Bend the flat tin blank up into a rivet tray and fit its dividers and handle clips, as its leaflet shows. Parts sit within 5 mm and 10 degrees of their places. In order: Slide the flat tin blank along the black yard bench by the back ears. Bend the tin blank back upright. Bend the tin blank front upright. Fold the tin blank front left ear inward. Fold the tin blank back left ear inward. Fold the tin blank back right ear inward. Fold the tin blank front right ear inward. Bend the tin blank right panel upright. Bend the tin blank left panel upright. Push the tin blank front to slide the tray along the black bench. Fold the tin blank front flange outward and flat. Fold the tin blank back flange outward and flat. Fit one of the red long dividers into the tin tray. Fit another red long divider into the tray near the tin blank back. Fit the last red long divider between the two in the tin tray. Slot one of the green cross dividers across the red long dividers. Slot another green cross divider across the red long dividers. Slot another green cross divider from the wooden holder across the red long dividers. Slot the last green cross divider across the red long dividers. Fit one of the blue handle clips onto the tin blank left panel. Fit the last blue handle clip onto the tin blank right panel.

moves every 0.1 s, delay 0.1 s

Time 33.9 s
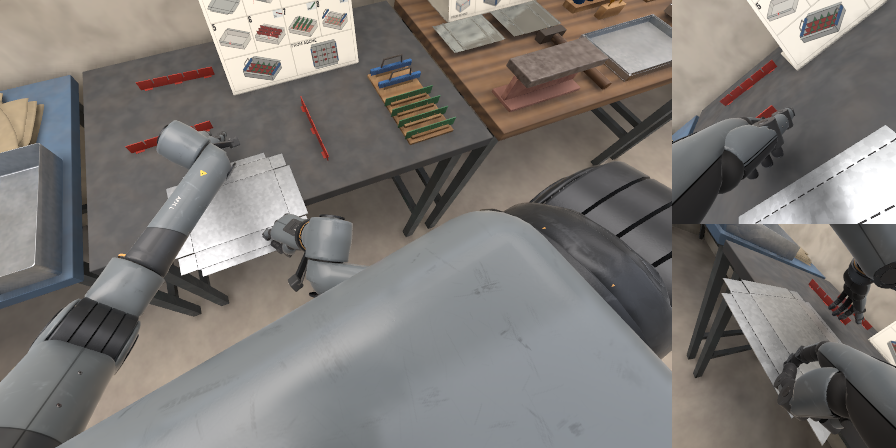C565 R477658308500600500421500562000t535577594i530610620m506540565r487538560e583607269 L422655366500600500543500410000t567405579i527419605m506415611r484421605e424596255

R500509500 L501512498e501501499
R500509501 L501509499e502502500
R500509501 L501504499e501501500
R500506500i500499501
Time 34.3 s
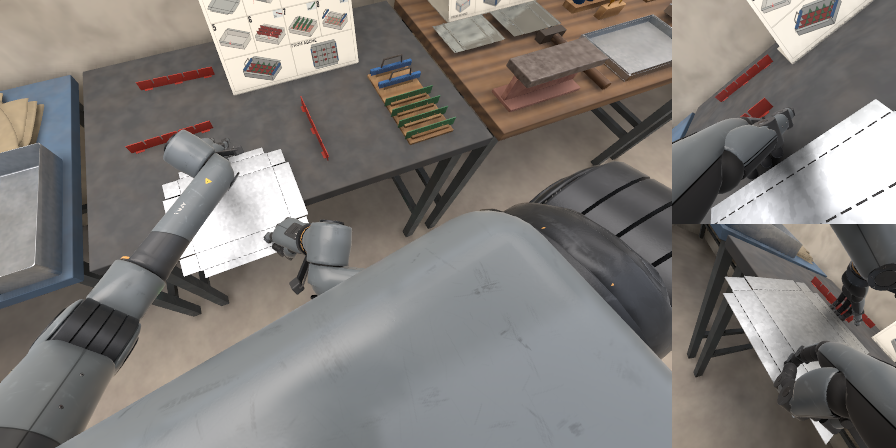C565 R477662308500600500421500562000t535577594i530611620m506540565r487538560e582607269 L423659365500600500543500410000t567405579i527419605m506415611r484421605e424596254

R500503500
hold
hold
L501500496
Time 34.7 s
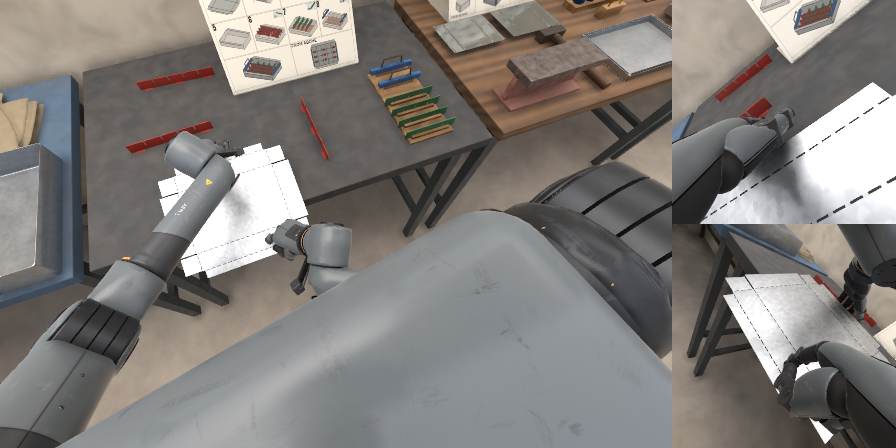C565 R477663308500600500421500562000t535577594i530611621m506540565r487538560e582607269 L423659365500600500543500410000t567405579i527419605m506415611r484421605e424596254

L503500491
L504500488
L504500488
L504500489
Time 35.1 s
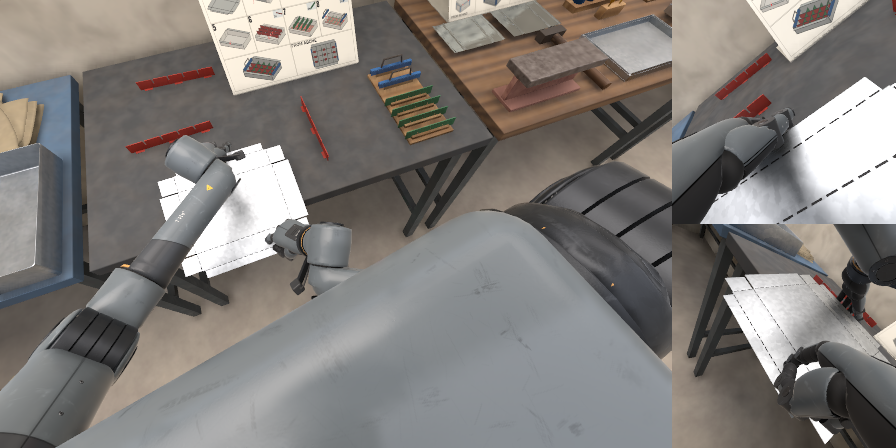C565 R477663308500600500421500562000t535577594i530611621m506540565r487538560e582607269 L424659361500600500543500410000t567405579i527419605m506415611r484421605e423599250

R500500500 L504500490
R501497501499498499500i500500499 L502501494
R501493503499495497500 L501501498
R501490504498493496500i500499500
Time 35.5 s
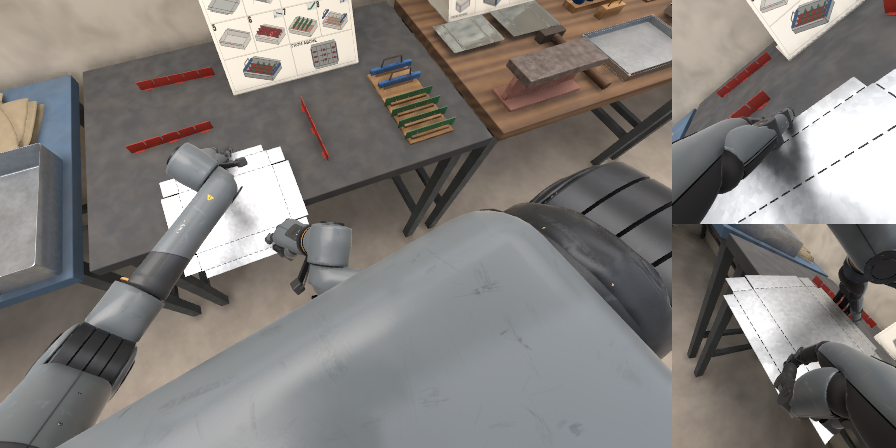C565 R478662308501600499420501560000t535577594i530610620m506540565r487538560e583607272 L425659358500600500543500410000t566405579i527419605m506415611r484421605e422600247

R501486504498492497500
R500479506498492497500
R498473509498493497500
R493476523498493496500i500501500
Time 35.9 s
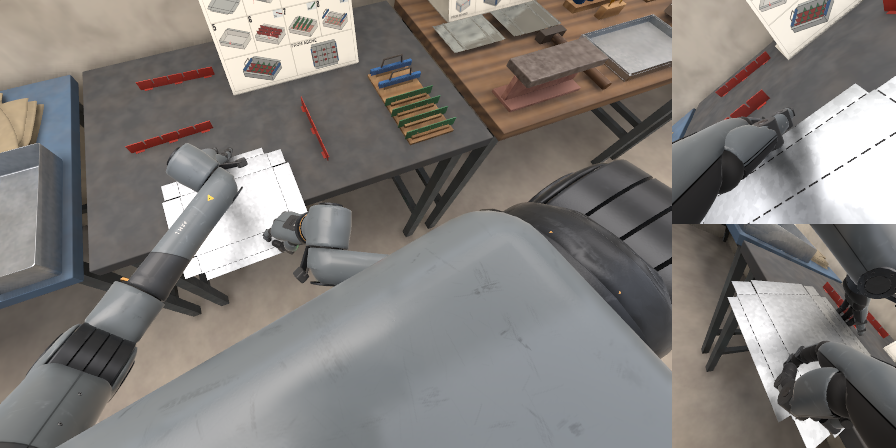C565 R478655311506600497414506551000t535577594i529609621m506540565r487538560e583606281 L426659358500600500543500410000t567405579i527419605m506415611r484421605e422600247

R487482538498492496500
R482489547498491496500
R481495549498491497500
R484503543498492497500
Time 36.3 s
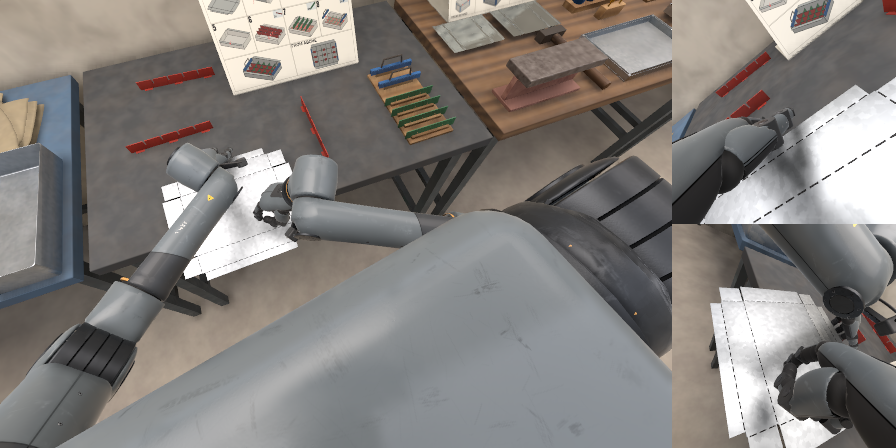C565 R472648327512599495409513539000t535577594i530610621m506540565r487538560e573604299 L426659358500600500543500410000t567405579i527419605m506415611r484421605e422600247

R488511534499493497500
R493515519499495498500
R498515506
R500513500 L500499499
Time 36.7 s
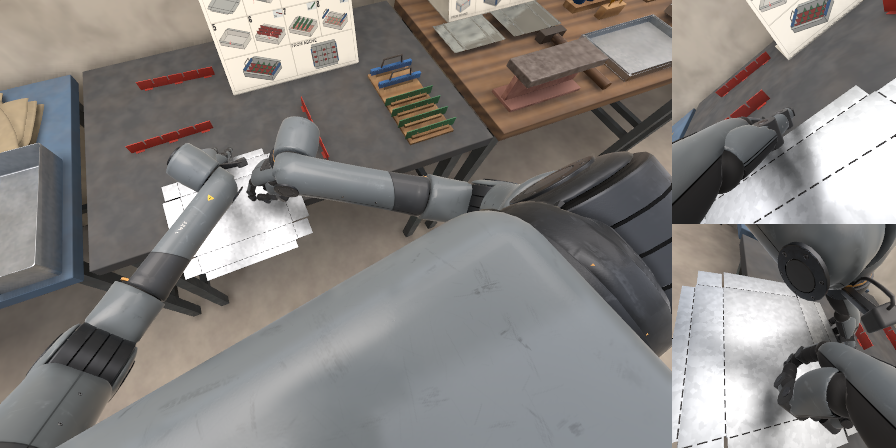C565 R468653340517598494407518531000t535577594i530610621m506540565r487538560e567602306 L426659357500600500543500410000t567405579i527419605m506415611r484421606e423600247

R502513498 L501499498
R504514498 L501499497
R505516498 L501499498
R506518498i500499500 Li500501500
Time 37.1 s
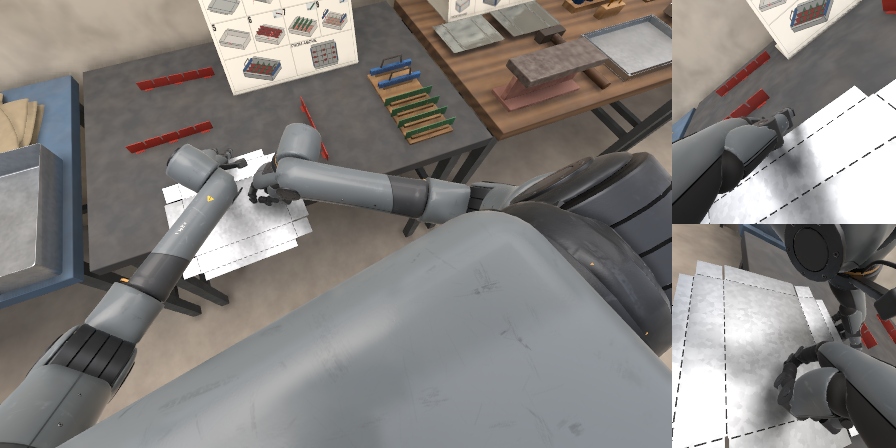C565 R468656340514599495406514531000t535577594i530611620m506540565r487538560e568603305 L425660357500600499543499410000t567405579i527418605m506415611r484420606e422600247

R507519497499500496500i500498501
R506518498
Li500502500r500502499
Ri499494502
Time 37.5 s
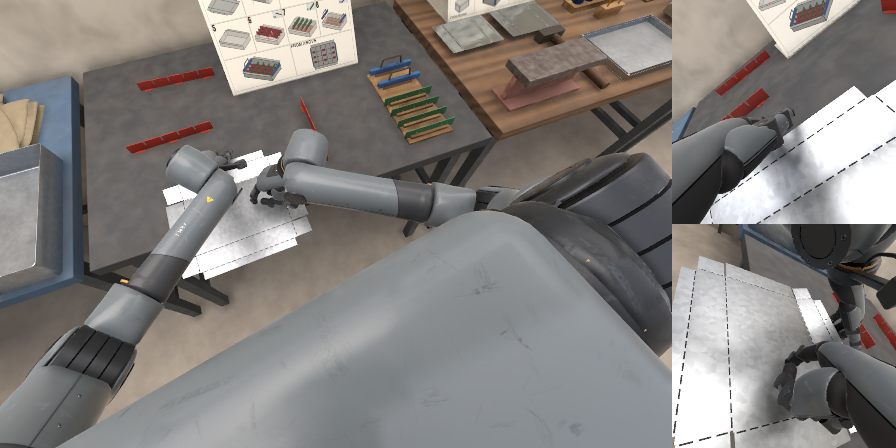C565 R469658340510599496405511530000t535577594i530615619m506540565r487538560e569603304 L425660357500600499543499410000t567405579i527418605m506415611r484420606e422600247

R503515498i499493503 Li500502499r500503499
Ri499492503
R505516498 Lr500503498
R506517497i499492503 L500498501
R506517497i499491503 L500495499501502500500
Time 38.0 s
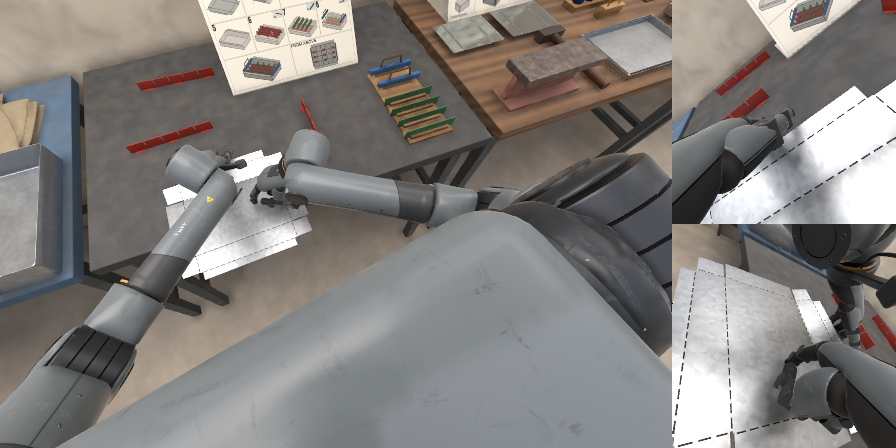C565 R469658340509600496405510531000t535577594i530615618m506540565r487538560e570603303 L425659357500600499543499410000t567405579i527419605m506415611r484421606e422600247

L500492498501505500500
Ri499487505 L500489496501505500500r500503499
L501486495500503501500
Ri499486506 L502485493
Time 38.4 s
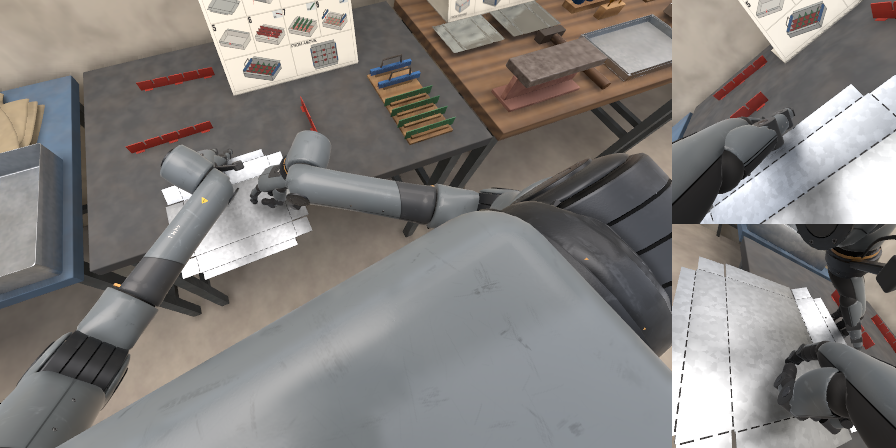C565 R469658340509600496405509531000t535577594i530615618m506540565r487538560e571603303 L426656355501600500538499407000t567405579i527419605m506415611r484421606e419600244

Ri498485506 L503487492
Ri499486505 L504489490501500500500
Ri498485505 L504492488
Ri498485505 L504495487e494502488
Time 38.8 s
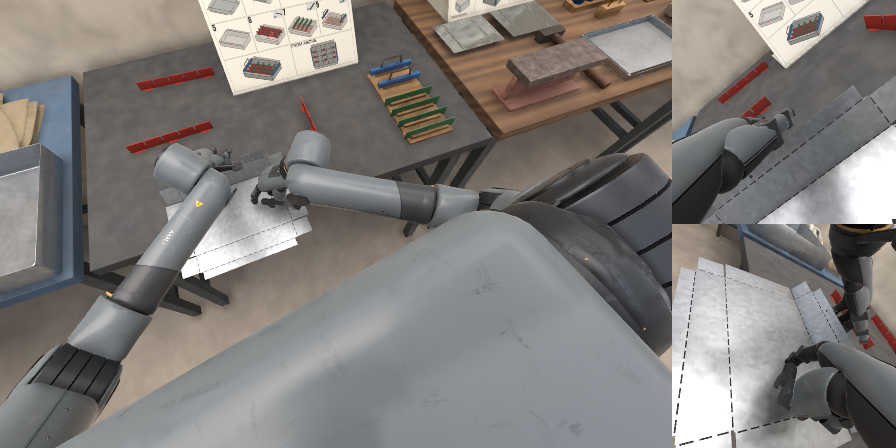C565 R469658340508600496405509531000t535577594i530614619m506540565r487538560e570603303 L428651351501600500537500407000t567405579i527419605m506415611r484421606e417602240

Ri498483506 L505499486r500503498
L505502485
Ri498482506 L505504485i500502500
Ri498481505 L505507486
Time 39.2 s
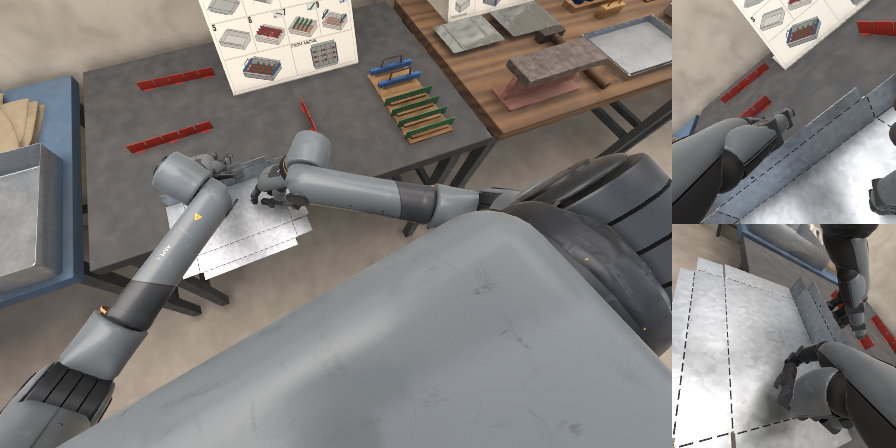C565 R469658340508600496405509531000t535577594i530614619m506540565r487538560e570603303 L430650345500600501537501407000t567405579i527419604m506415611r484421605e416603234

L504511487i500501500
Ri498480505 L504513488
Ri498480506 L504514488r500503500
L502514491r500503501
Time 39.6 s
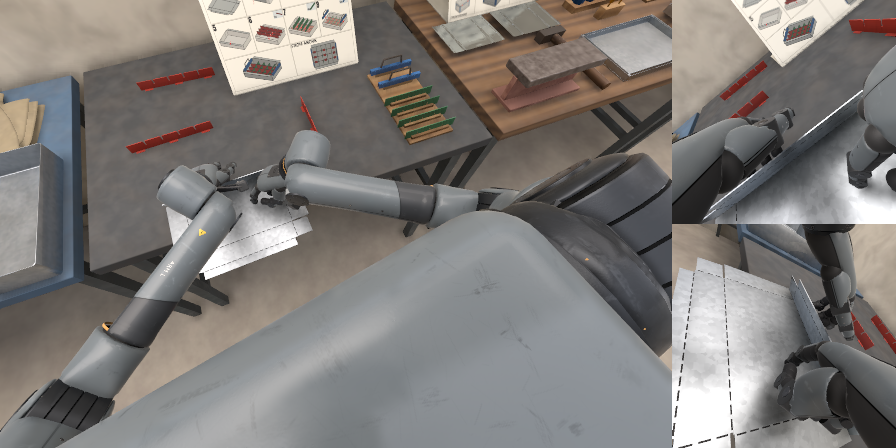C565 R469658340509600497405509531000t535577594i530613619m506540565r487538560e570603303 L432653340500600501537501407000t567405579i527420604m506415611r484421604e417605230

Ri498479506 L501514493i500499501r500502501
Ri498478506 L501514495r500501501
Ri498477506 L501513496m500501500r500500501
L500511497i500499500
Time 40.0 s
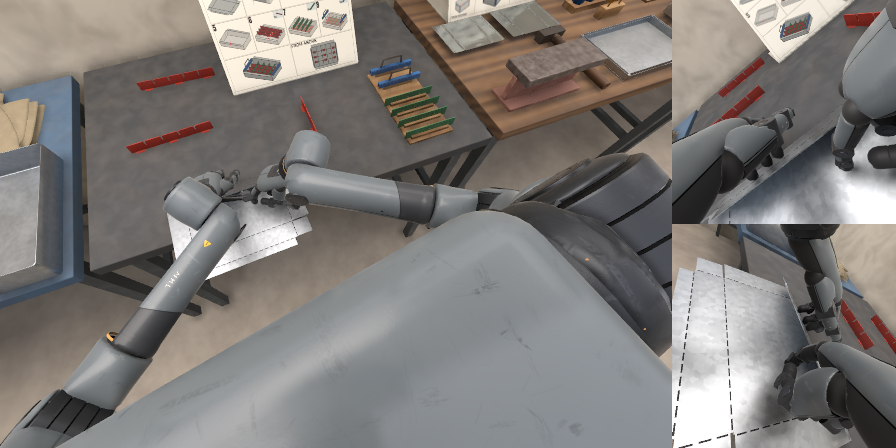C565 R469658340509600497405509531000t535577594i530613619m506540565r487538560e570603303 L433656337500600502537502407000t567405579i527420605m506414610r484423605e418606228

Ri498476506 Lr500498501
Ri498475506 Lr500498500
hold
Ri497474506
Lm500502502
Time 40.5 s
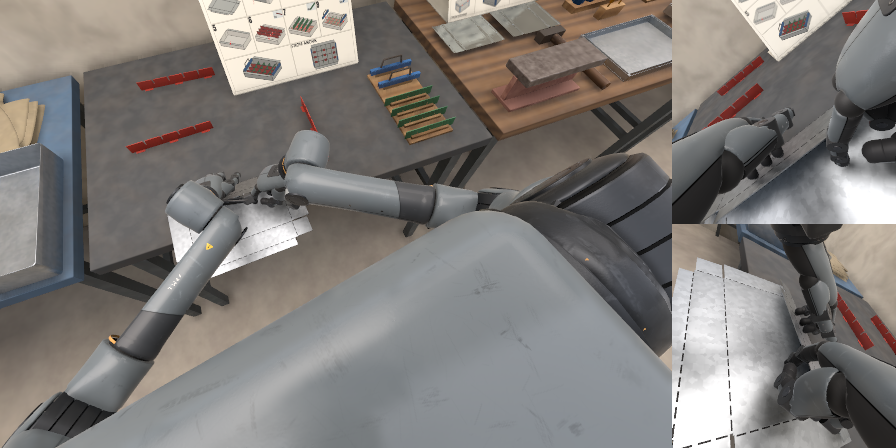C565 R469657340509600497405509531000t535577594i530612620m506540565r487538560e570603303 L433657337500600502537502407000t567405579i527419605m506414610r484421605e418606228

Ri497474506
Ri497473506
hold
Ri497472506 Lm500502502
hold
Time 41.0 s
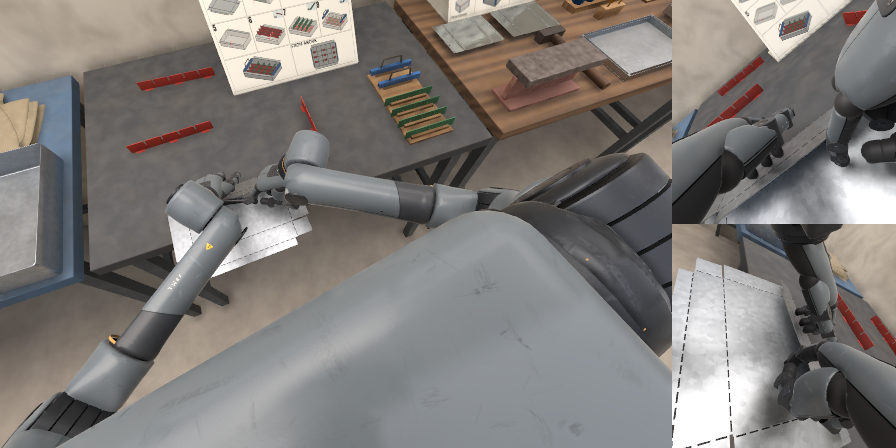C565 R468657340508600497405509531000t535577594i530612620m506540565r487538560e570603303 L433656337500600502537502407000t567405579i527419605m506415610r484421605e418606228

Ri497472506
Ri497472506
Ri497471506
hold
Ri497471506
hold
Ri497471506
hold
Ri497470505
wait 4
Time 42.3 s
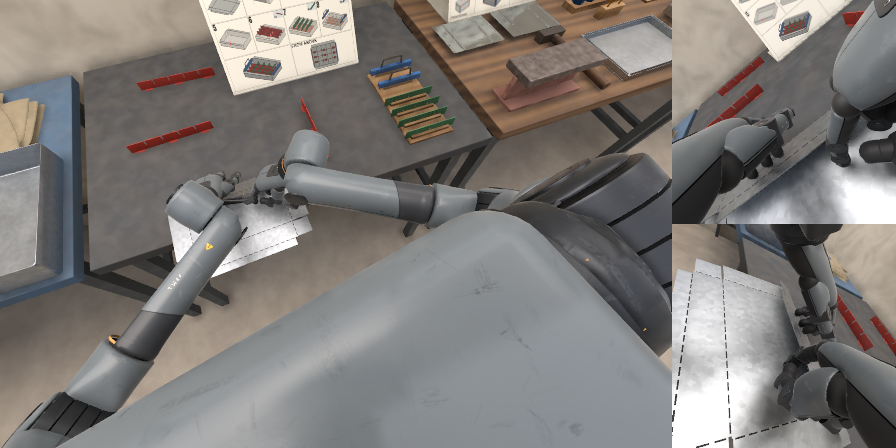C565 R468657340508600497405509531000t535577594i529610621m506540565r487538560e570603303 L434656337500600502537502407000t567405579i527419605m506415611r484421605e418606228

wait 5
L498503501
Ri497472505 L497498504
L496495508m500501500
L496493510
L496493512
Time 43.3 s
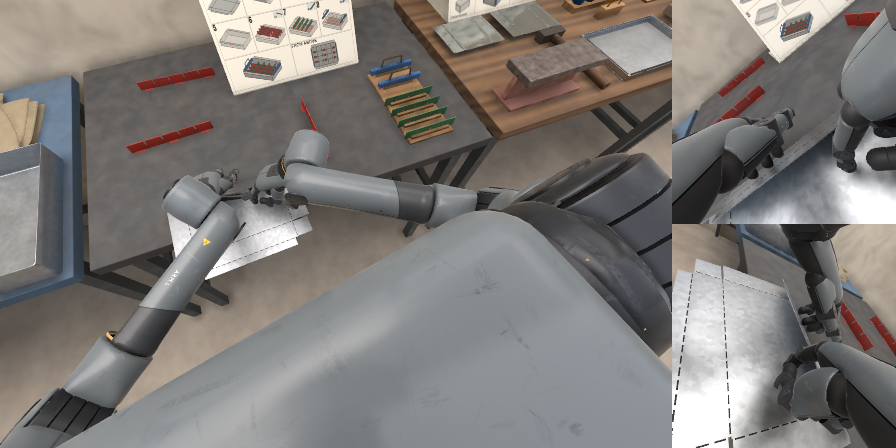C565 R468657340508600497405509531000t535577594i529610621m506540565r487538560e570603303 L432653340500600501537501407000t567405579i527419605m506416611r484421605e417605230

L495493512
L495495513m500499500
L495496515
L494498515
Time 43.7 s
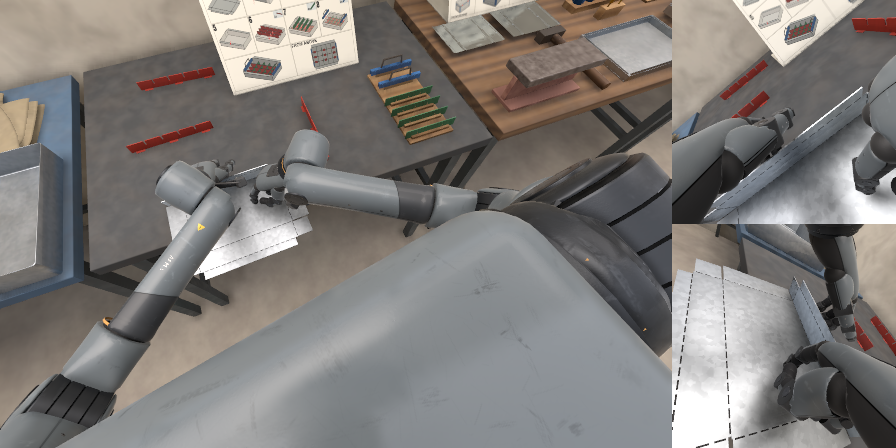C565 R468657340508600497405509531000t535577594i529610621m506540565r487538560e570603303 L430651344500600500537500407000t567405579i527419605m506416611r484421605e417603235

L494498515
L493496513
Ri497473505 L491489510499501500500e493492508
L486476501499502500500e485490501
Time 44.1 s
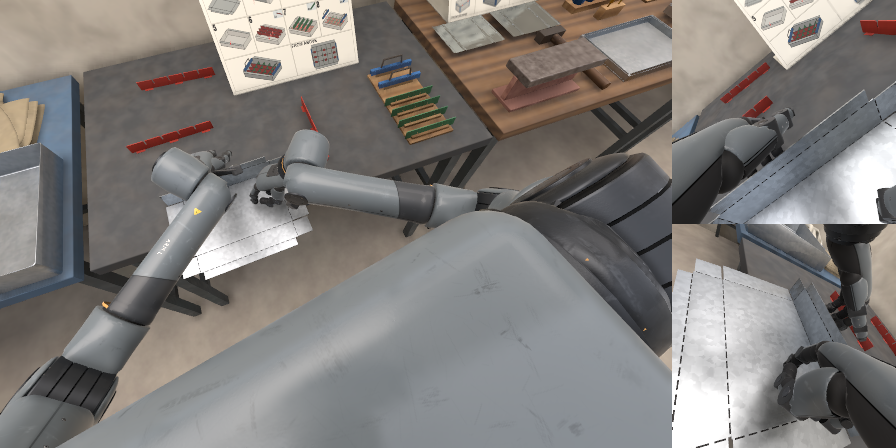C565 R468657340508600497405509531000t535577594i529610621m506540565r487538560e570603303 L428649349500600500537500407000t567405579i527419605m506415611r484421605e416601240

L481466491499502500500
L483475471499502499500
L489491454498502499500
L497502447498503500500
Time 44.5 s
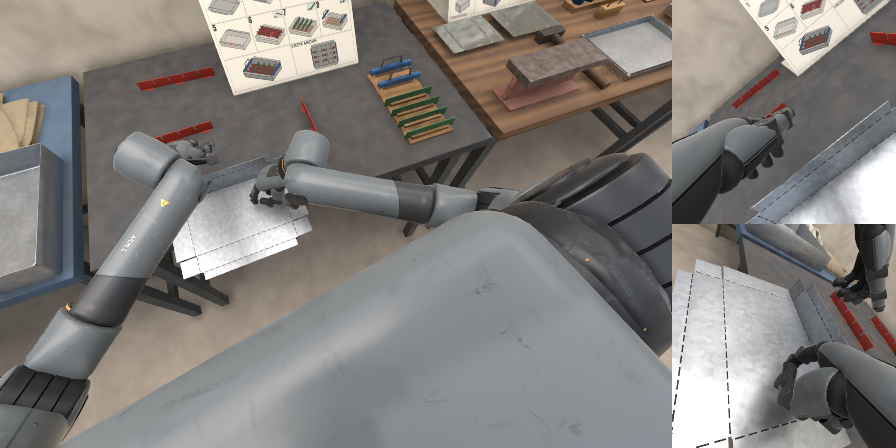C565 R468657340508600497405509531000t535577594i529610621m506540565r487538560e570603303 L421638341501600499535499406000t567405579i527419605m506415611r484421605e409600229

L504506446498503500500
R508515498 L513510448498502499500
R506510498 L520513451498502499500e501500455
R504506499 L525515453498502499500
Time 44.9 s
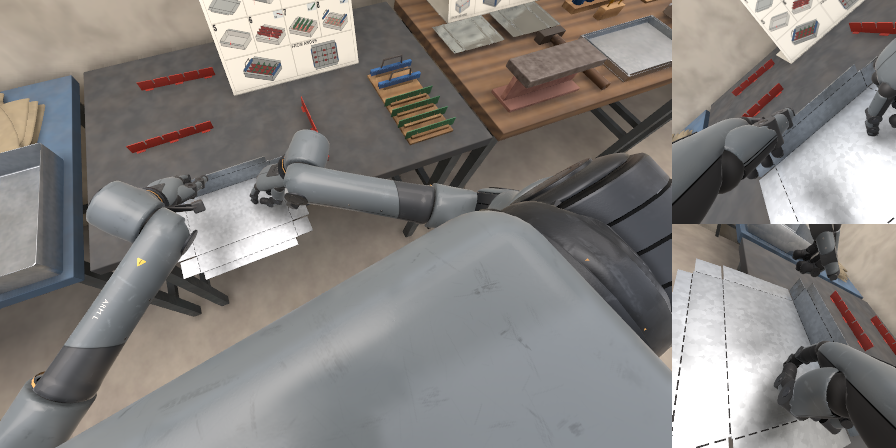C565 R468657340509600496405510531000t535577594i529608621m506540565r487538560e570603304 L424640318501600498531497405000t567405579i527419605m506415611r484421605e408600207

R502502499 L528516455498502500500
R500499500i498479502 L530516455498502500500
R497496500i499487501 L529515456498502499500
R493492499i500497500 L529517457498503499500
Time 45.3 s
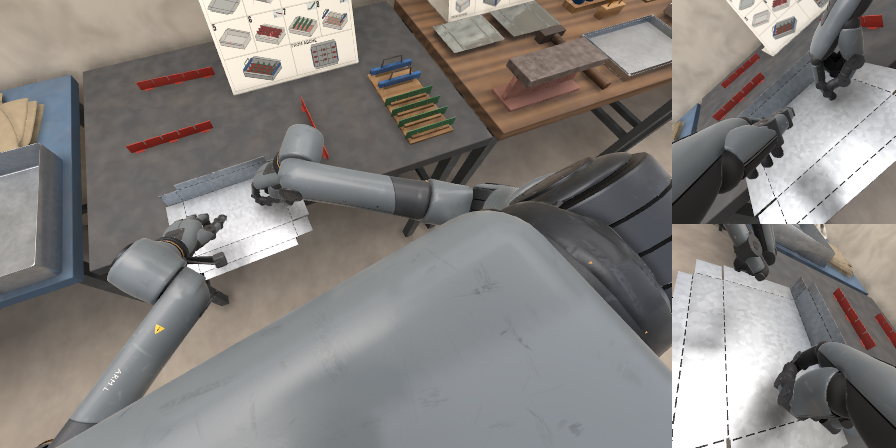C565 R468655340514599495406515531000t535576595i527585625m506540565r487538560e567602305 L437646297501600496528495404000t567405579i527419605m506415611r484421605e413600189

R490489498i501512499 L531520459
R493493499500497499500i502518497 L533525463499502500500e515496474
R496498501500493500500i502517497 L535529469498503500500
R495501504500489500500i501512497 L536532473498503499500
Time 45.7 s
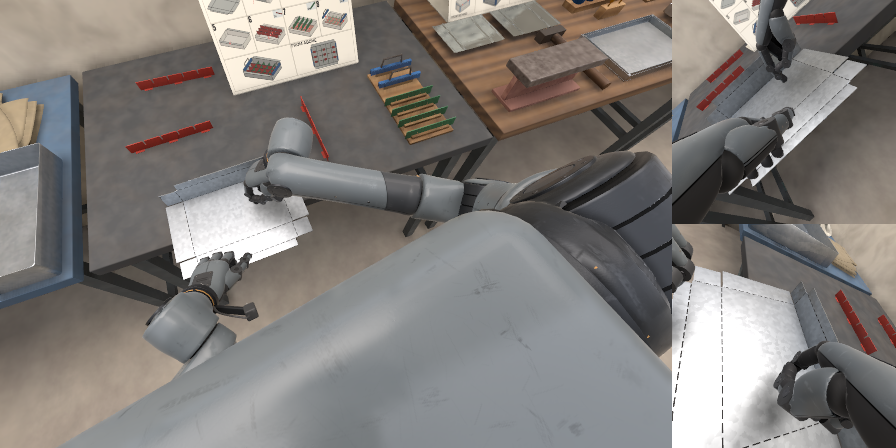C565 R465652340516599495405517528000t535577594i528599624m506540565r487538560e564602308 L450655280501600494524494403000t567405579i527419605m506415611r484421605e419598178

R493501506500485500500i501509497 L535531476499502499500
R491500506500483500500 L527525482
R490500506500482500500 L518517487499501500500
R489500506500482500500i500501500 L509509493
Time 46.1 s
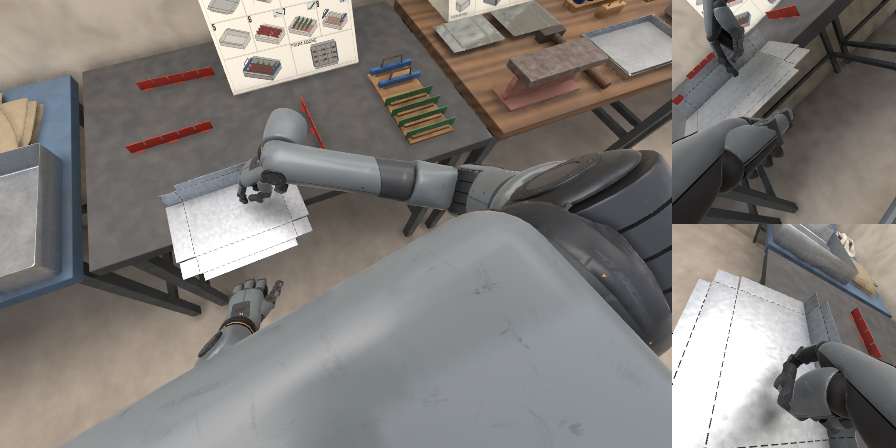C565 R461652342517598499402517506000t535577594i529610620m506540565r487538560e560598315 L463667271501600492522492403000t567405579i527419605m506415611r484421605e427600173

R489500506500483500500
R488500505500483501500
R488500505500482501500
R489500504500484500500
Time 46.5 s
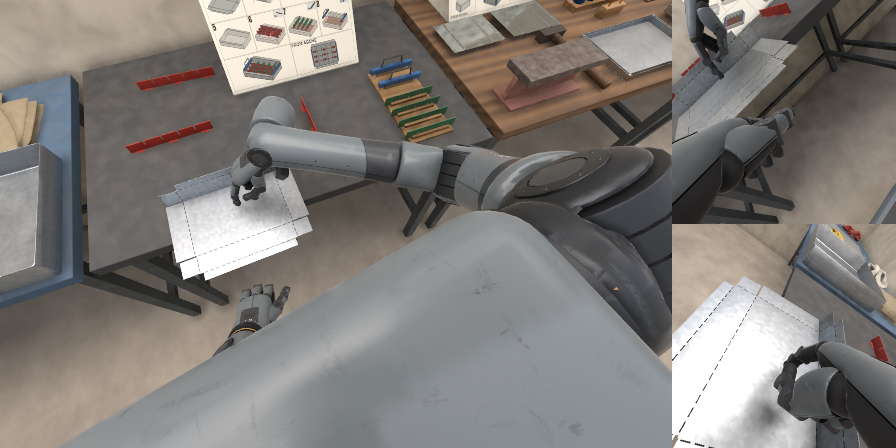C565 R457652344517599503404517480000t535577594i530610621m506540565r487538560e553594320 L465668269502600491521491403000t567405579i527419605m506415611r484421605e428600173

R490501503500487500500 L500500500
R494504502500492500500
R498508501500496500500
R500511500
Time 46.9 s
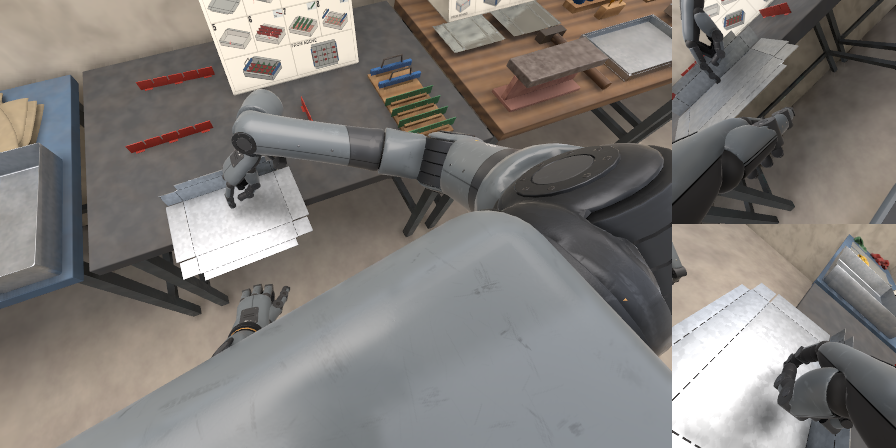C565 R453653346516598506408517464000t535577594i530610621m506540565r487538560e548592322 L465668270502600491521491403000t567405579i527419605m506415611r484421605e428600173

R501512500
R503512501
R505513502
R506517502
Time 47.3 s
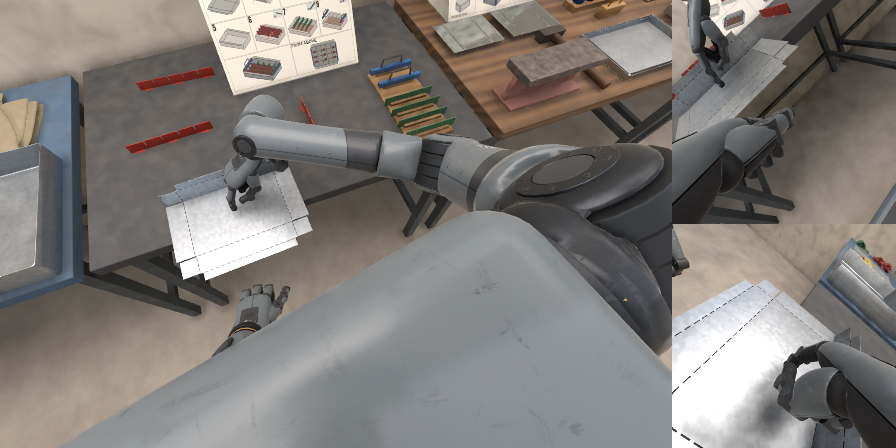C565 R453656347514599505408515463000t535577594i530612620m506540565r487538560e548593322 L465668270501600492521491403000t567405579i527419605m506415611r484421605e427600174

R506519502i500497501
hold
hold
hold
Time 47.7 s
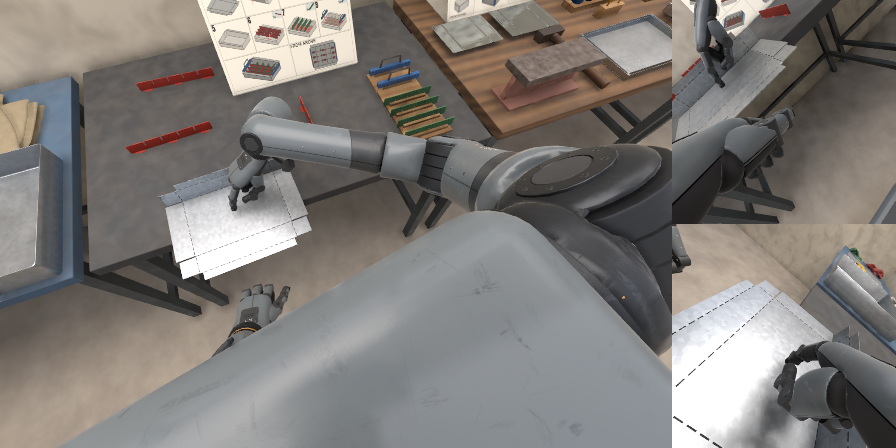C565 R454657348511599504408511462000t535577594i530616618m506540565r487538560e548594322 L465668270501600492521491403000t567405579i527419605m506415611r484421605e427600174

hold
Ri499492503
Ri499491504
L497501503
Ri499490504
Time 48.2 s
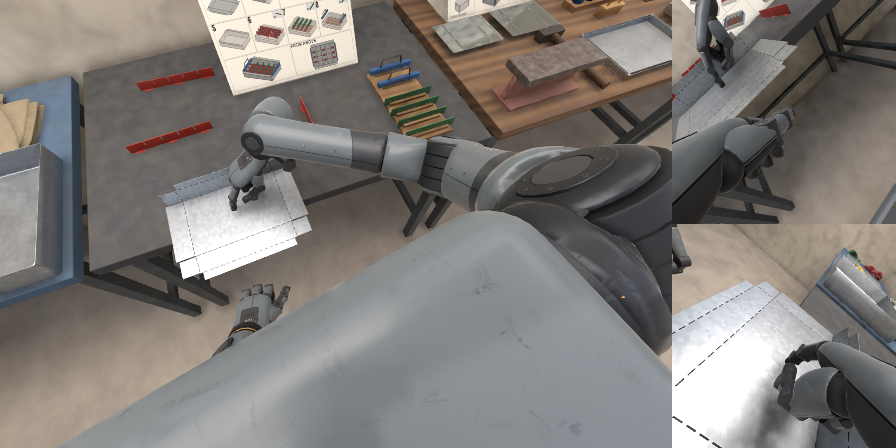C565 R454657348510599504408511462000t535577594i530615618m506540565r487538560e549594322 L464668270501600492521491403000t567405579i527419605m506415611r484421605e427600174

Ri499488504
Ri499488505
Ri499488505
Ri499488505
Ri499486505 Lt500499500i500495502m500497501
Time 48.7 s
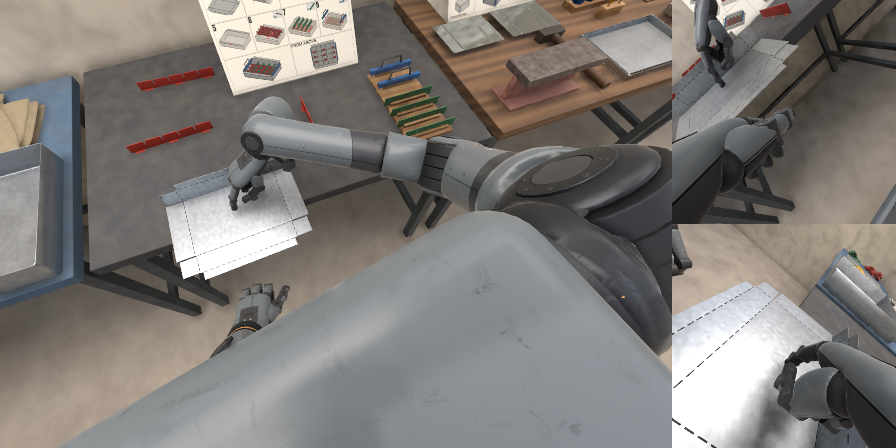C565 R454657347510599504408510462000t535577594i530614619m506540565r487538560e549594322 L464668270501600492521492403000t567405579i527419605m506415611r484421605e427600174

Lt497497498i502474508m500482507r499493504
Ri498485505 Lt494494496i504454502m500461508r498471509
Ri498484505 Lt492494497i505452491m500447496r495449501
Ri499485505 Lt494495497i504468485m500459488r495449488
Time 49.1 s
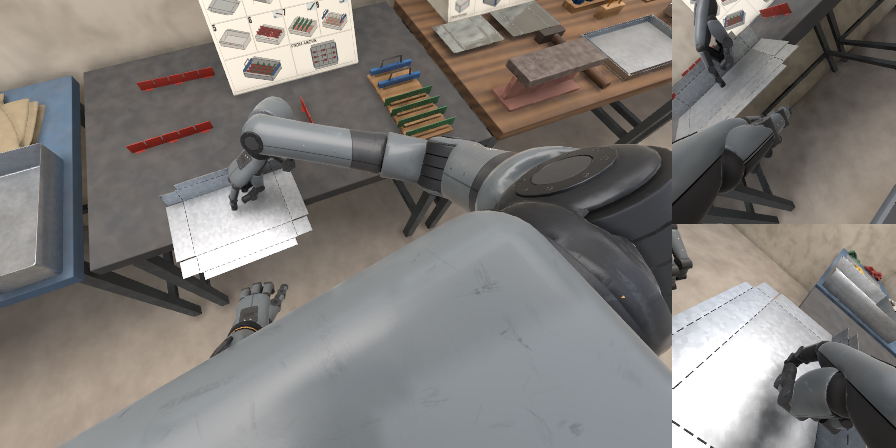C565 R453657347510599503408510462000t535577594i530613620m506540565r487538560e549594322 L464668270501600492521491403009t562400576i531373608m506374619r482389615e427600174

Li502485489m500477486r497467484
Li501494494m500490491r499486489
Ri498484504 Lm500493493r500496495
L498501503r500498497
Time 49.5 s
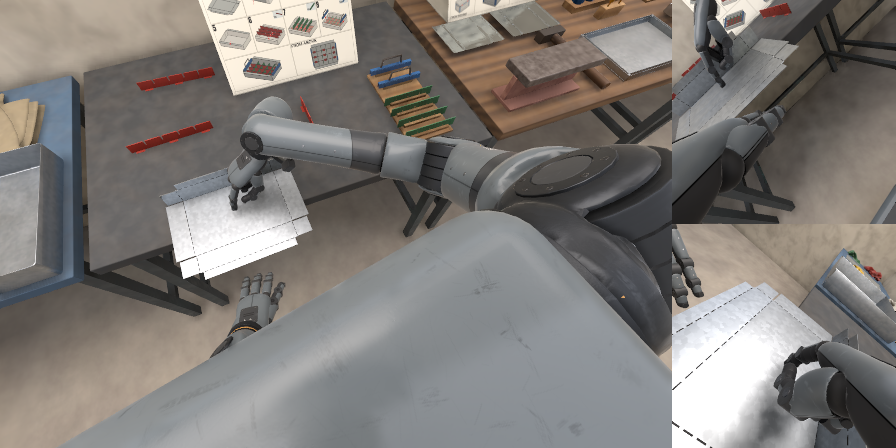C565 R453657347510599503408510462000t535577594i530612620m506540565r487538560e549594322 L464668270501600492521492403027t559397574i533358597m506349604r478358600e427600174

R505517501 L498502509r500497497
R506518502i498483505 L497502516t501500500
R507519502 L497502522500499499500r500497497
L497501524r500498498
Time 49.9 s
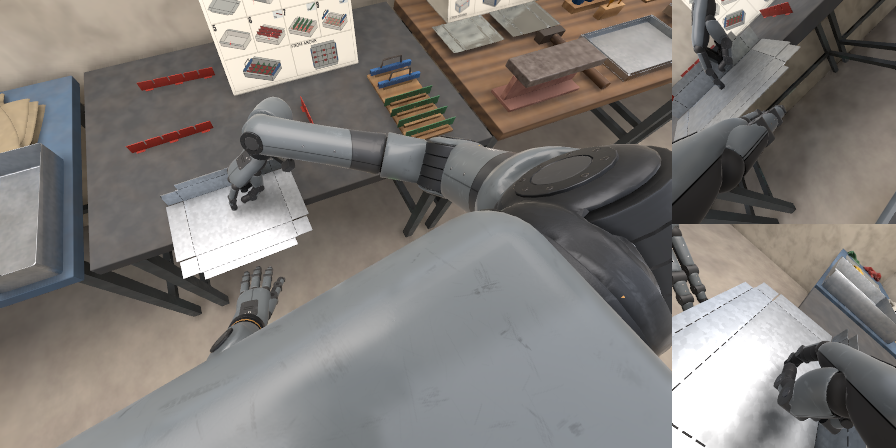C565 R453657347509600503408510462000t535577594i530612620m506540565r487538560e549594322 L464669276502600492522492403028t560397574i533357596m506347602r478355597e427603178

Ri498482505 L497496517t501500500e498506513
Ri498481505 L498490508t499500500e496501506
L499487503
Ri498480506 L498486503t497499500m500499499
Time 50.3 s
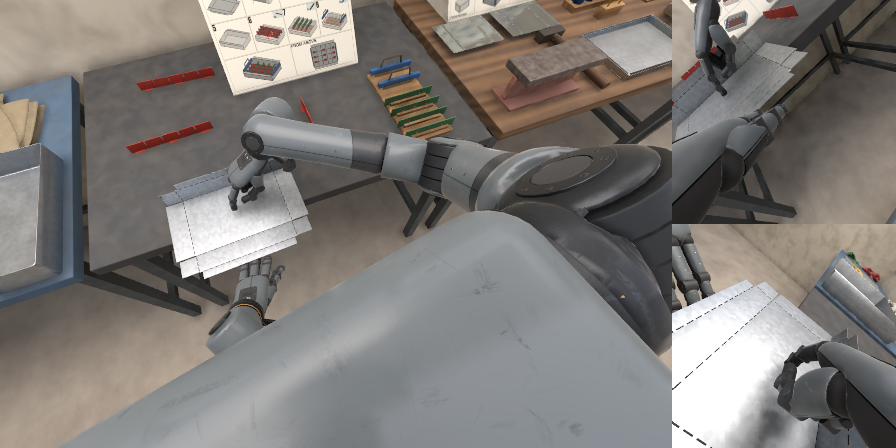C565 R453657347509600503408509462000t535577594i530612620m506540565r487538560e549594322 L463665280503600491522491403028t560398574i533357596m506348603r478355597e427604182

L498485504t495498500r500500499
Ri498480506 L498484504t498499500m500498498r500500499
Ri498479505 L497483506m500497497r500499498
L496483508
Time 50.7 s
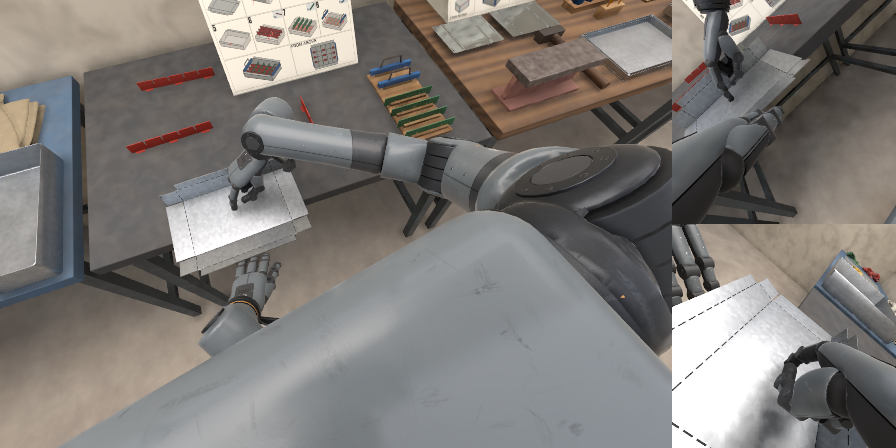C565 R453657347509600503408509462000t535577594i530612620m506540565r487538560e549594322 L463659280503600491522490403027t557396574i533357596m506349604r478358599e426604182

Ri498478505 L495483510t501500500r500498498
L495484512m500497495
L494487514r500497497
L493489516t501500500m500496494r500497496
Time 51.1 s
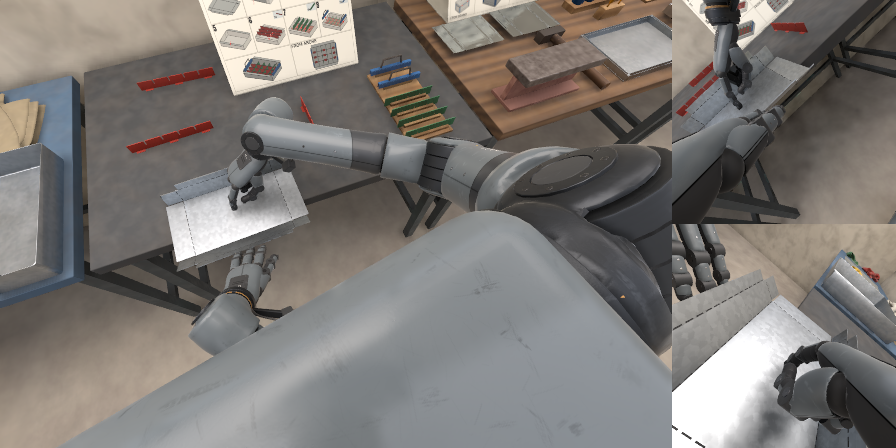C565 R453657347509600503408509463000t535577594i530611620m506540565r487538560e549594322 L462653284503600491522491403026t558397574i533357596m506350604r478357599e425605184

Ri498478505 L493492518r500497496
L492495519t499500500m500495494
L490499519500502500500m500494494r500497497e492502514
L488502518500504500500m500494494e488500514
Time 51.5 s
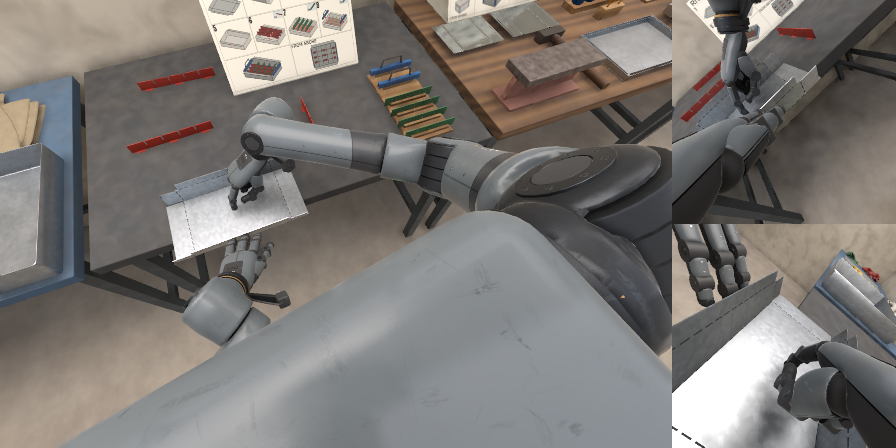C565 R453657348509600503408509463000t535577594i530611620m506540565r487538560e549594322 L459651290503600491521491403027t558397574i533357596m506349603r478355596e424606190

Ri498478506 L487505518500505500500r500499499e488498512
L486507517500506500500m500496495r500501501
L487509515500506500500m500497496r500501502
L489511513500506500500m500497496
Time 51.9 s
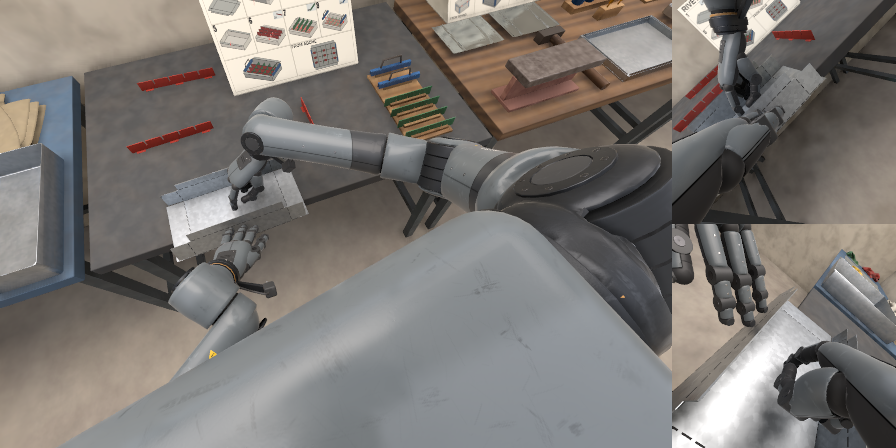C565 R453657348509600503408509463000t535577594i530611621m506540565r487538560e549594322 L454653295502600492513492401028t558397574i533357596m506348602r478355596e419605194

L491511511499505500500m500496494r500501501
L492511509499504500500m500495493r500500499
L493510507499503500500m500497495r500500499
L494511506498503500500m500498497r500501500
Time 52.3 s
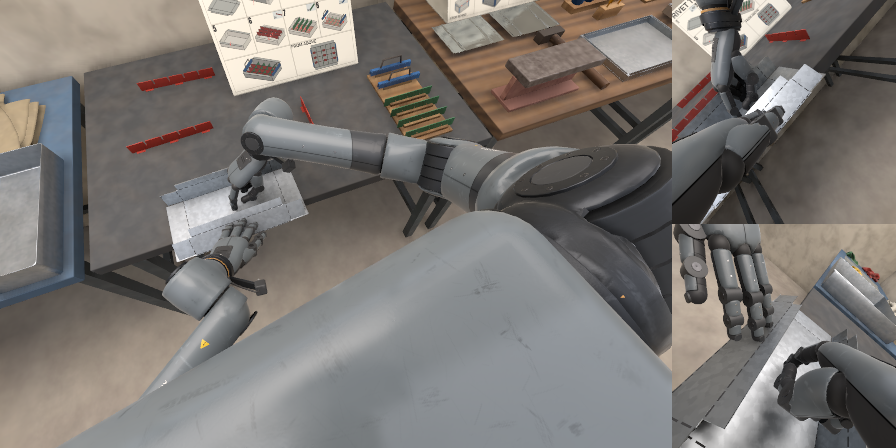C565 R453657347509600503408509463000t535577594i530611621m506540565r487538560e549594322 L452656298501600493507493400030t558397574i533357596m506344597r478355596e417604196

Ri498478505 L495508505m500498497r500501501
L497505504
hold
Lm500500501
Lm500501502
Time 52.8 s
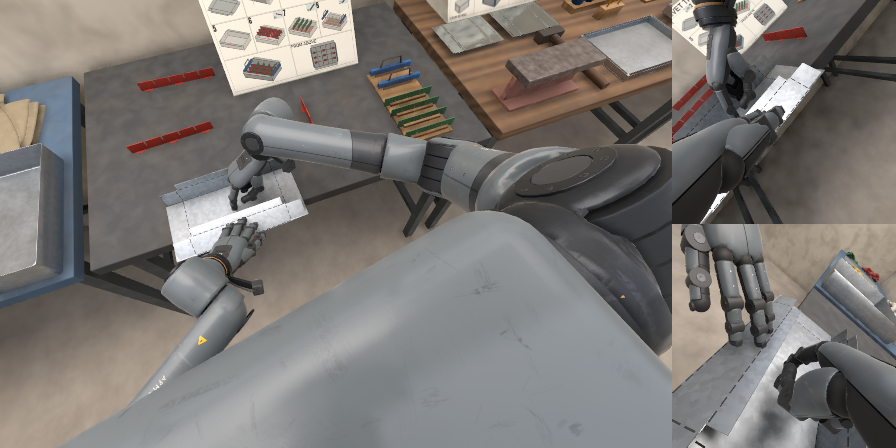C565 R453657347509600503408509463000t535577594i530611621m506540565r487538560e549594322 L451658298500600493505493400030t558397574i533357596m506343595r478356597e416604196

hold
Ri498478504 Lm500503503
Lm500503504
hold
hold
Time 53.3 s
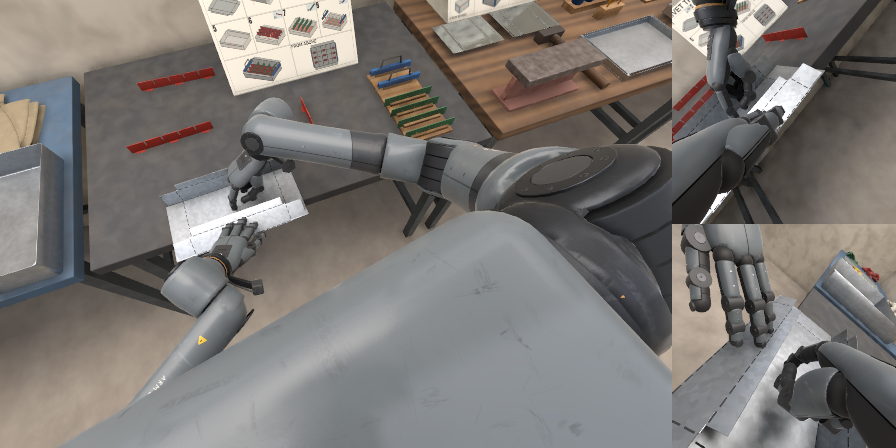C565 R453657347509600503408509463000t535577594i530611620m506540565r487538560e549594322 L451657299500600493505493400030t558397574i533357596m506344597r478356597e416604196

Ri498477505 Lm500504505
Lm500505506
Ri498476505 Lm500506507
Lm500506507
Lm500506508
Lm500507508
Lm500506507
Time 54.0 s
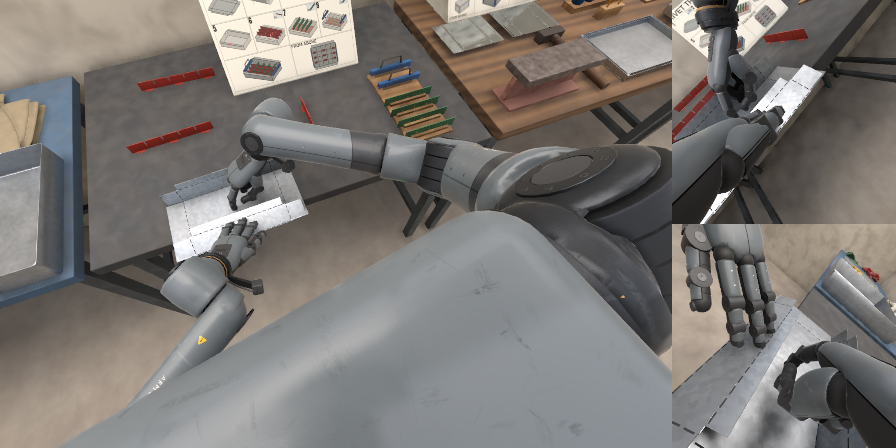C565 R453657347509600503408509463000t535577594i530610620m506540565r487538560e549594322 L451657299500600494505494400028t558397574i533357596m506346601r478356597e416604196

Ri498475506 Lm500505505
Lm500505506
Lm500506506
hold
hold
Lm500506506
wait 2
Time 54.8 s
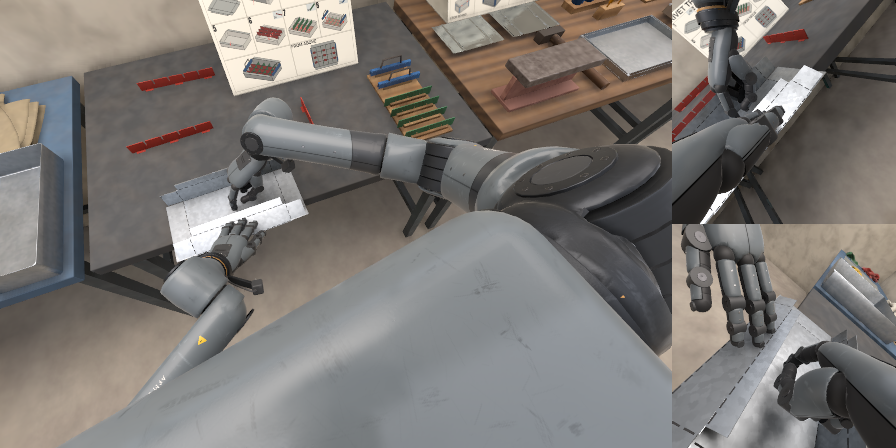C565 R453657347509600503408509463000t535577594i530610621m506540565r487538560e549594322 L451657299500600494505494400028t558397574i533357596m506347601r478356597e416604196

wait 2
Lm500506507
hold
L499505500
L501501498497498499500
L503497496497496499500
L506494494498495500500
Ri498476505 L508493493498494500500m500504503
